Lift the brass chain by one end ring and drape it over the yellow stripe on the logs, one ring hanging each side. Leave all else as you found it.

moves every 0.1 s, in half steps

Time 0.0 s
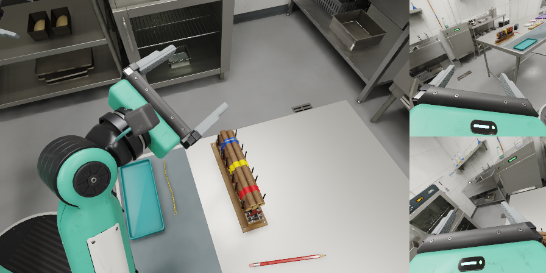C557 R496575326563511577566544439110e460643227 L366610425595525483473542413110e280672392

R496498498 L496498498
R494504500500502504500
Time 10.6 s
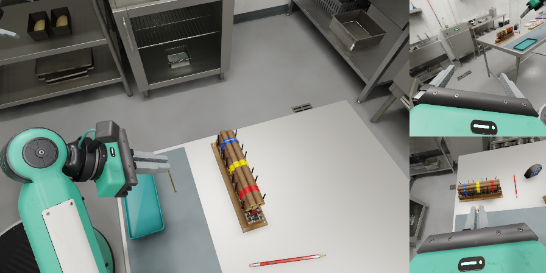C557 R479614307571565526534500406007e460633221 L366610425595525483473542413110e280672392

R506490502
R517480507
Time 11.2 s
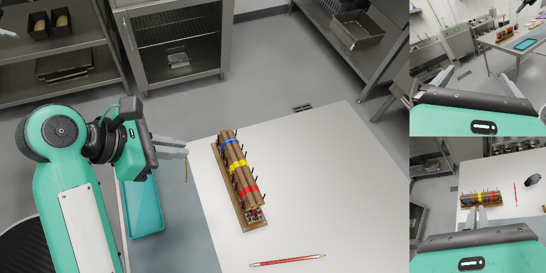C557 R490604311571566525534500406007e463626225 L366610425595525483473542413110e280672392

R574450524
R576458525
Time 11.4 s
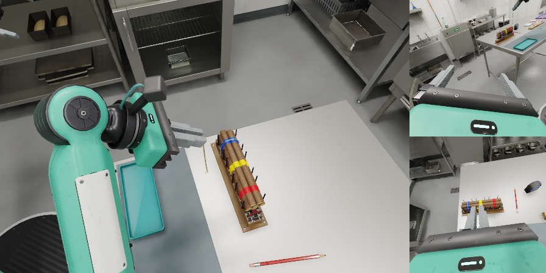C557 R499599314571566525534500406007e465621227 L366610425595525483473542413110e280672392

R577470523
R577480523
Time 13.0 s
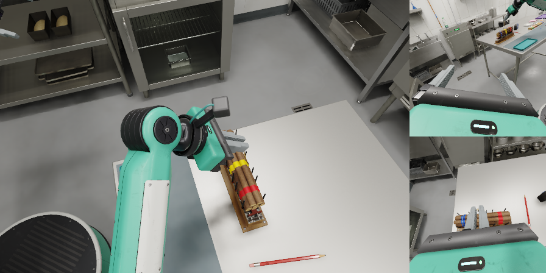C557 R516617319572565526535500406007e463625223 L366610425595525483473542413110e280672392

R440526482499500502500
R442532483
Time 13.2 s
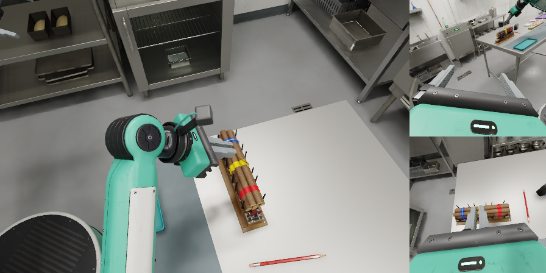C557 R510620317571565526534500406007e461629221 L366610425595525483473542413110e280672392

R449544483
R454554485
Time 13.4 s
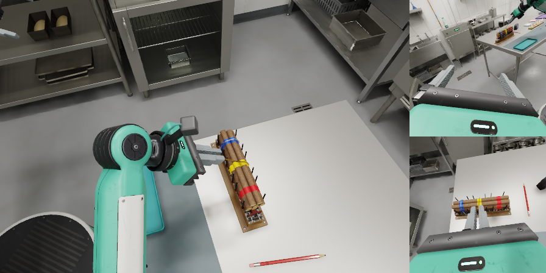C557 R504625316571565526534500406007e459632219 L366610425595525483473542413110e280672392

R465562490
R479566493
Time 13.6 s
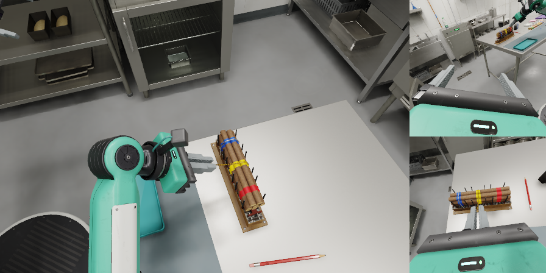C557 R501632315571565526534500406007e457636216 L366610425595525483473542413110e280672392

R494568498
R508566501e486508481
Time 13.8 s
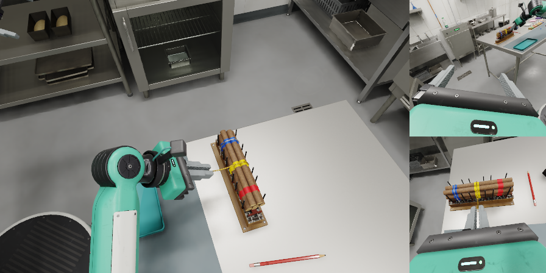C557 R500639315571565526534500406007e455639214 L366610425595525483473542413110e280672392

R519556506
R527544509
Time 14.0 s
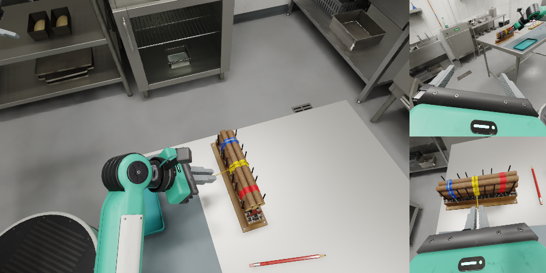C557 R502646315571565526534500406007e454639212 L366610425595525483473542413110e280672392

R527530507
R520520504
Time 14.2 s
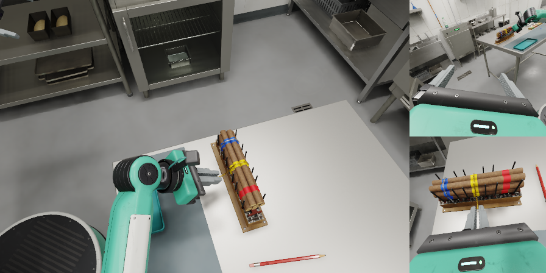C557 R506650316571565526534500406007e454639213 L366610425595525483473542413110e280672392

R512510503
R506502502
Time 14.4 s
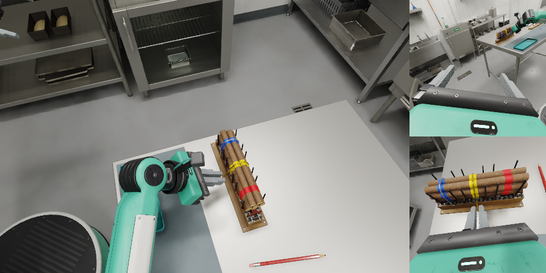C557 R507652317571565526534500406007e454638213 L366610425595525483473542413110e280672392

hold
R498498499
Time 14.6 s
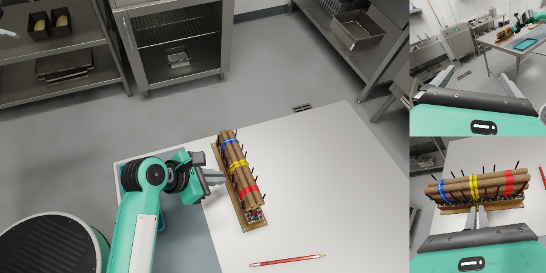C557 R508652317571565526534500406007e454638213 L366610425595525483473542413110e280672392

hold
hold
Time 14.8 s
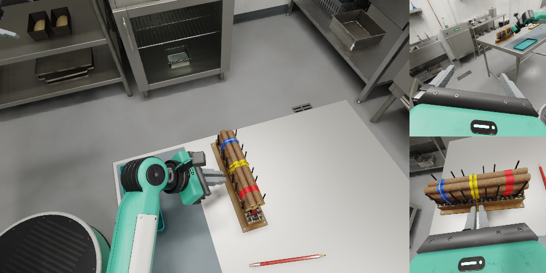C557 R508652317571565526534500406007e454638213 L366610425595525483473542413110e280672392

R496496498500500500513
hold
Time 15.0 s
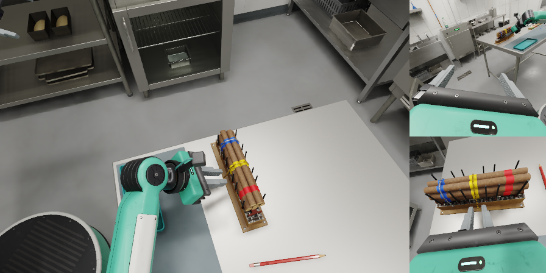C557 R508652317571565526535500406020e454638213 L366610425595525483473542413110e280672392

hold
R499498497
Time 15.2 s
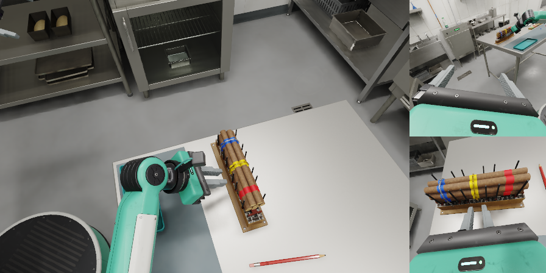C557 R508652317571565526535500406020e454638213 L366610425595525483473542413110e280672392

hold
R491492496
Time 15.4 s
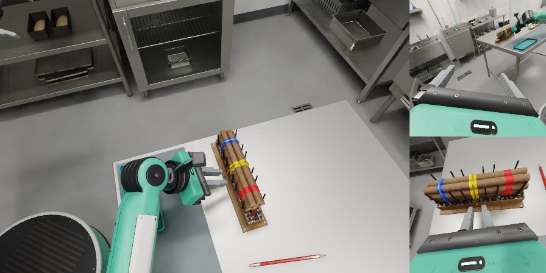C557 R508652317571565526534500406020e454638213 L366610425595525483473542413110e280672392

R481484494500500500506
R465470490
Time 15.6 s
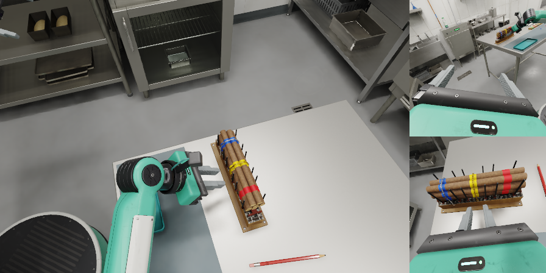C557 R505650316571565526534500406026e454639213 L366610425595525483473542413110e280672392

R450458486500500500519
R434448481
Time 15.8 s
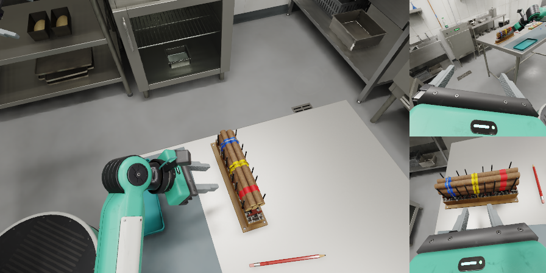C557 R499645314571565526535500406045e453640212 L366610425595525483473542413110e280672392

R425442477500500500515e500500500
R426442476e503494503
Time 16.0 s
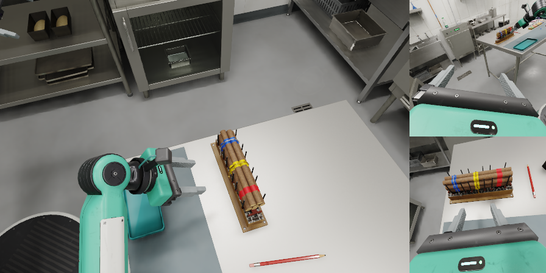C557 R491639312571565526535500406060e453641212 L366610425595525483473542413110e280672392

R435448479500502500505
R452462485
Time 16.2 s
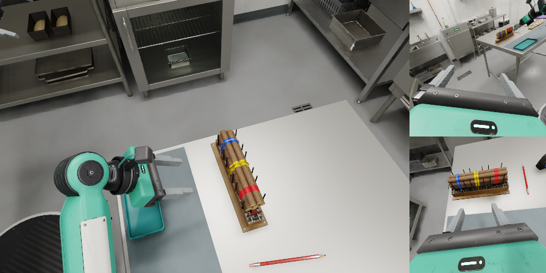C557 R485634310571565526534500406065e453640212 L366610425595525483473542413110e280672392

R467474491500500500500
R481486494
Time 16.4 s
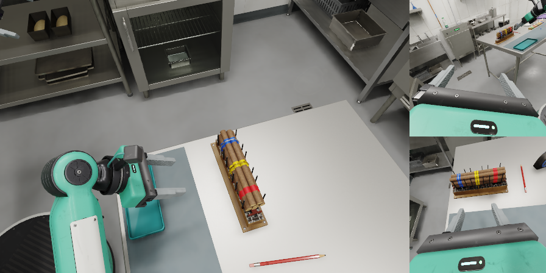C557 R482632309571565526534500406065e454640213 L366610425595525483473542413110e280672392

hold
R498496499
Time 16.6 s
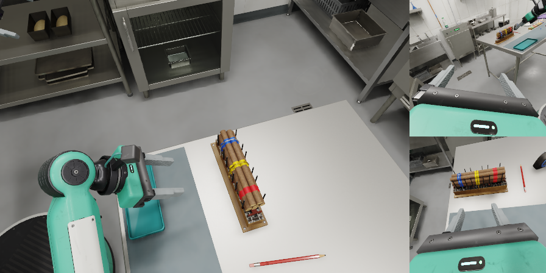C557 R482632309571565526534500406065e454640213 L366610425595525483473542413110e280672392

hold
hold
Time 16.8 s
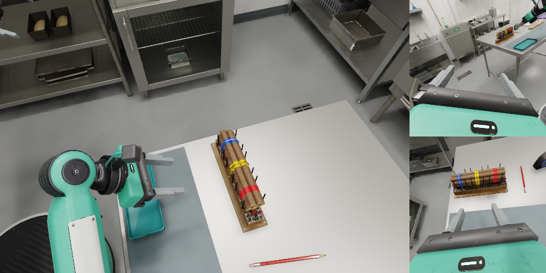C557 R482632309571565526534500406065e454640213 L366610425595525483473542413110e280672392

hold
hold
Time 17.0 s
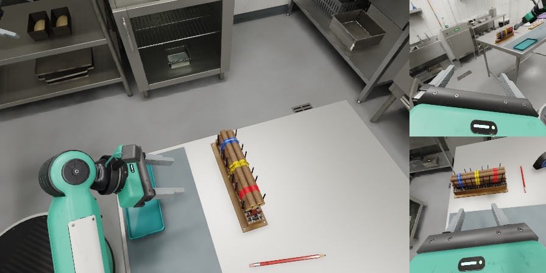C557 R482632309571565526534500406065e454640213 L366610425595525483473542413110e280672392

hold
hold
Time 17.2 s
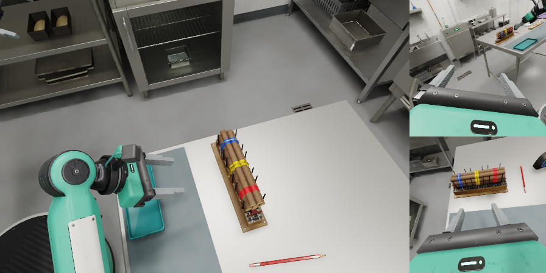C557 R482632309571565526534500406065e454640213 L366610425595525483473542413110e280672392

hold
hold
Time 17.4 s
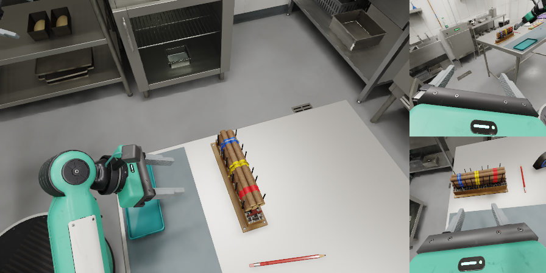C557 R482632309571565526534500406065e454640213 L366610425595525483473542413110e280672392

hold
hold
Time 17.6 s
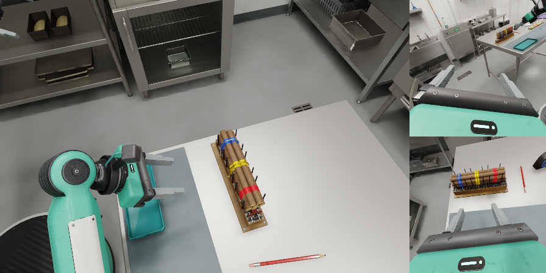C557 R482632309571565526534500406065e454640213 L366610425595525483473542413110e280672392

done
